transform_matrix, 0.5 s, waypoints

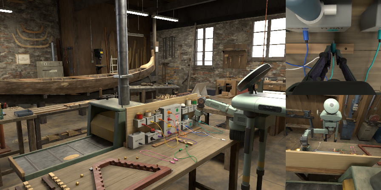R 749 -279 67, 23 0 -97, -2 -100 0, 13. Base. Camera -389 1554 698, 71 -69 -16, -70 -72 -2
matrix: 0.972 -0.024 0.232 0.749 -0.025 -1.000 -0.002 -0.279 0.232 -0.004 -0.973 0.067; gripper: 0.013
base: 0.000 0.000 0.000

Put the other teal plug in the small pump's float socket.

matrix: 0.971 -0.021 0.239 0.759 -0.021 -1.000 -0.003 -0.278 0.239 -0.002 -0.971 0.058; gripper: 0.008
